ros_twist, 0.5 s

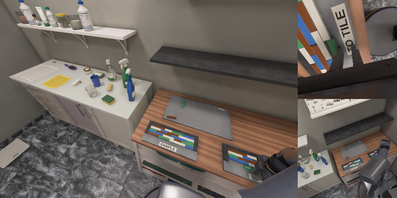R 375 -259 850, -1 1 -100, -100 -3 1, 22. Base. Camera 16 186 1535, 67 29 -68, 40 -92 0

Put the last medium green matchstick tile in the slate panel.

twist: {linear: {x: -0.003, y: -0.001, z: 0.010}, angular: {x: 0.00, y: 0.00, z: 0.00}}
gripper: {position: 0.022}
cmd_vel: {linear: {x: 0.000, y: 0.000}, angular: {z: 0.000}}
